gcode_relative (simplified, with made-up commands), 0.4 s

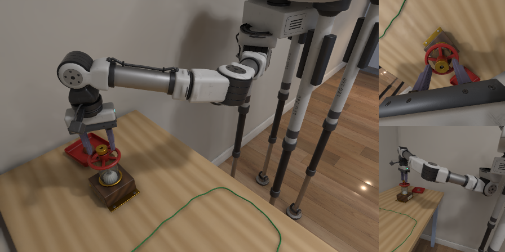R 855 125 1039, 1 0 -100, 97 -23 0, 48. Base. Camera 876 679 1502, -36 -69 -62, -88 47 -2

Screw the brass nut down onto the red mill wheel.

G91 G1 X-1.6 Y-0.6 Z18.0 A0.2 B-0.7 C-1.2 S48.1
